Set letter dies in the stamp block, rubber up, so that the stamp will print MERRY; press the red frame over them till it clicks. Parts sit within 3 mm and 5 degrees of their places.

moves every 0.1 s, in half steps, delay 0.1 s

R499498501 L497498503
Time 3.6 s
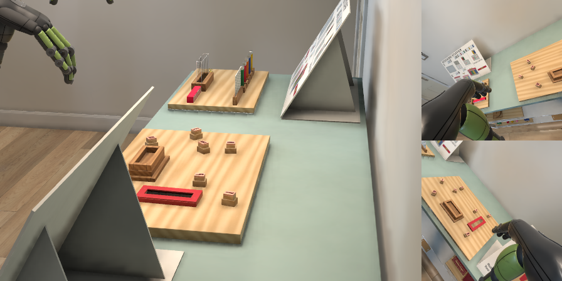C519 R431563520500600500599500517096t515488623i521606624m504606625r487607622l472604602e358565490 L434550629500600500402499483096t515512623i521394624m504394625r487393622l472396602e393513699

B505498500
B516494500
B530490499
B541486499
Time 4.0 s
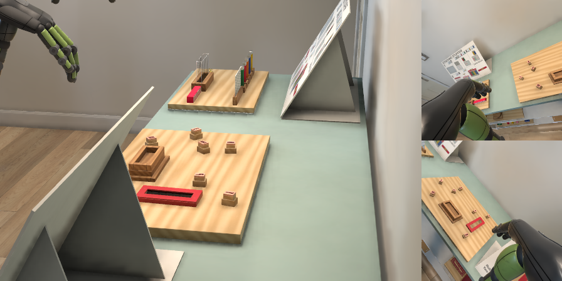C519 R434562519501600500599499517096t515488623i521606624m504606625r487607622l472604602e360565490 L436549628500600500402500483096t515512623i521394624m504394625r487393622l472396602e396513699

B545484499
R505500503 L507502502 B541486500
B531490500
B516494500
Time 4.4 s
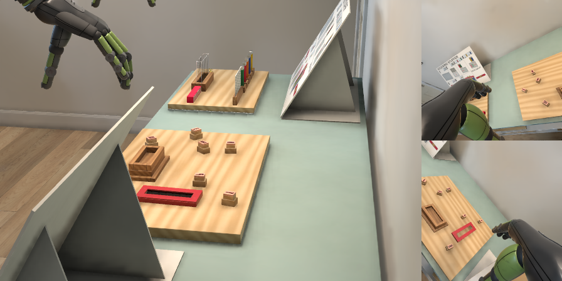C519 R456564516499600500599501517096t515488623i521606624m504606625r487607622l472604602e379565486 L459551624499600500401499483096t515512623i521394624m504394625r487393622l472396602e415513696

hold
hold
hold
hold
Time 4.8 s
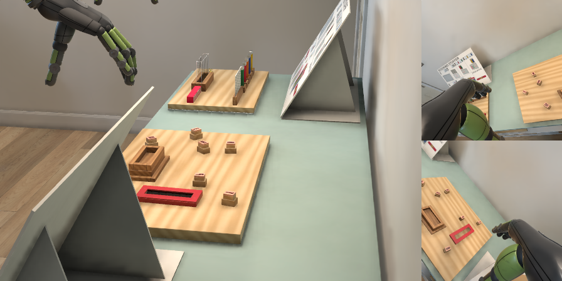C519 R455562516500600500599500517096t515488623i521606624m504606625r487607622l472604602e383565486 L458549624500600500401500483096t515512623i521394624m504394625r487393622l472396602e419512695

hold
hold
hold
hold
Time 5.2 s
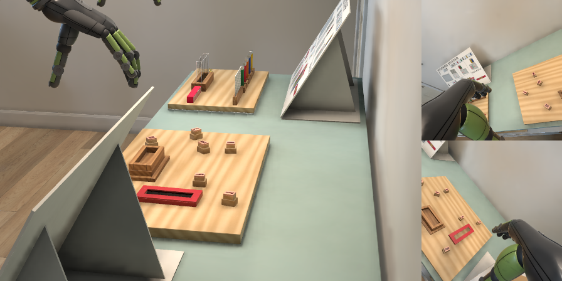C519 R457563515499600500599500517096t515488623i521606624m504606625r487607622l472604602e383565486 L460550624499600500401499483096t515512623i521394624m504394625r487393622l472396602e419513695

hold
hold
Rm500497500
Ri498500500m500480498r500487501l500497502
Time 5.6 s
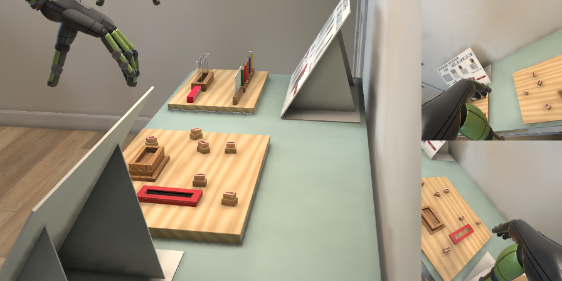C519 R456563516500600500599500517096t515488623i521606624m504606625r487607622l472604602e383565486 L459550624499600500401499483096t515512623i521394624m504394625r487393622l472396602e419513695

Ri496500500m501453483r500460494l502476507
Ri495500500m502445459r502439468l506444494
Rm502462454r503450451l507440465
Ri498500500m501485468r502476457l504463454
